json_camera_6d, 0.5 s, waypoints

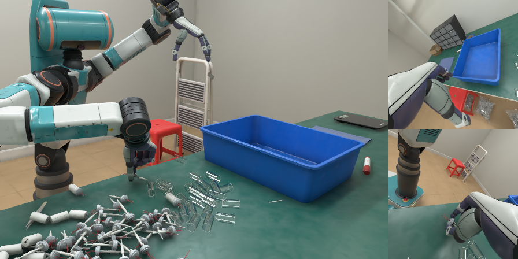R -171 122 901, -12 95 29, 6 -29 96, 4, tips 15 30 122, 15 64 123, 6 35 84, -8 31 77, -17 32 68. L -8 -248 1116, -3 96 29, -100 -5 4, 93, tips 15 10 122, 21 -103 119, 4 -105 123, -13 -106 119, -28 -102 98. Camera 413, 3 -96 -29
{"right": {"position": [-0.171, 0.122, 0.901], "rotation": [-0.990, -0.136, 0.023, 0.062, -0.289, 0.955], "gripper": 0.004, "thumb": [0.015, 0.030, 0.122], "index": [0.015, 0.064, 0.123], "middle": [0.006, 0.035, 0.084], "ring": [-0.008, 0.031, 0.077], "little": [-0.017, 0.032, 0.068]}, "left": {"position": [-0.008, -0.248, 1.116], "rotation": [-0.056, 0.292, -0.955, -0.998, -0.048, 0.043], "gripper": 0.093, "thumb": [0.015, 0.010, 0.122], "index": [0.021, -0.103, 0.119], "middle": [0.004, -0.105, 0.123], "ring": [-0.013, -0.106, 0.119], "little": [-0.028, -0.102, 0.098]}}

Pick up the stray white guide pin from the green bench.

{"right": {"position": [-0.134, 0.111, 0.929], "rotation": [-0.777, -0.286, 0.560, 0.621, -0.207, 0.756], "gripper": 0.003, "thumb": [0.015, 0.031, 0.122], "index": [0.016, 0.064, 0.123], "middle": [0.006, 0.035, 0.085], "ring": [-0.008, 0.031, 0.076], "little": [-0.017, 0.032, 0.069]}, "left": {"position": [-0.008, -0.248, 1.116], "rotation": [-0.056, 0.292, -0.955, -0.998, -0.047, 0.044], "gripper": 0.093, "thumb": [0.015, 0.010, 0.122], "index": [0.021, -0.103, 0.119], "middle": [0.004, -0.105, 0.123], "ring": [-0.013, -0.106, 0.119], "little": [-0.028, -0.102, 0.098]}}
